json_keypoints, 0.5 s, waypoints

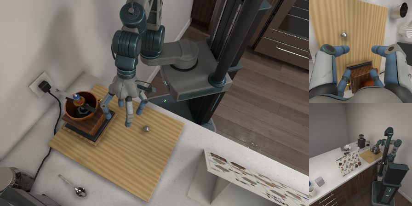R 400 297 1047, 21 35 -91, 97 3 23, 92, tips 0 -54 158, 54 0 158, 0 57 158, -57 0 158. Base. Camera 377 648 1699, -13 -49 -87, -97 24 1
{"arm": {"points": [374.6, 255.2, 1156.8, 345.4, 295.8, 1034.1, 454.3, 298.9, 1060.4], "thumb": [0.0, -54.2, 158.0], "index": [54.1, 0.0, 157.6], "middle": [0.0, 56.9, 158.0], "ring": [-56.8, 0.0, 157.8]}, "base": [0.0, 0.0, 0.000]}

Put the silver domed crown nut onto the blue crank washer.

{"arm": {"points": [342.2, 298.5, 1113.0, 317.3, 317.4, 992.2, 384.9, 321.7, 998.1], "thumb": [0.0, -32.7, 158.1], "index": [31.5, 0.0, 157.6], "middle": [0.0, 32.9, 158.1], "ring": [-33.2, 0.0, 157.9]}, "base": [-0.2, 0.1, 0.000]}
